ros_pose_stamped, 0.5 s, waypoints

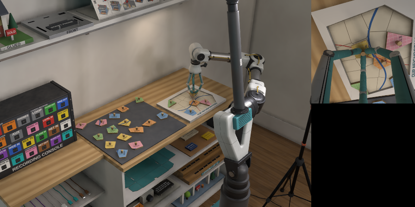R 564 -303 54, 0 0 -100, -73 69 0, 8, tips 0 -11 199, 9 6 199, -9 5 199. Base. Camera -781 1449 1332, 59 -61 -53, -72 -69 0
pose: {position: {x: 0.5642, y: -0.3026, z: 0.0540}, orientation: {x: 0.395, y: -0.918, z: 0.001, w: 0.000}}
gripper: {position: 0.0081}
thumb: {thumb_x: 0.0000, thumb_y: -0.0108, thumb_z: 0.1989}
index: {index_x: 0.0088, index_y: 0.0056, index_z: 0.1991}
middle: {middle_x: -0.0085, middle_y: 0.0054, middle_z: 0.1991}
base: {forward: 0.0000, left: 0.0000, turn_left: 0.000}

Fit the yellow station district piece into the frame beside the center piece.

pose: {position: {x: 0.5639, y: -0.3008, z: 0.0324}, orientation: {x: 0.395, y: -0.919, z: 0.000, w: 0.000}}
gripper: {position: 0.0000}
thumb: {thumb_x: 0.0000, thumb_y: -0.0032, thumb_z: 0.1963}
index: {index_x: -0.0009, index_y: -0.0004, index_z: 0.1951}
middle: {middle_x: 0.0007, middle_y: -0.0004, middle_z: 0.1953}
base: {forward: 0.0000, left: -0.0001, turn_left: 0.000}
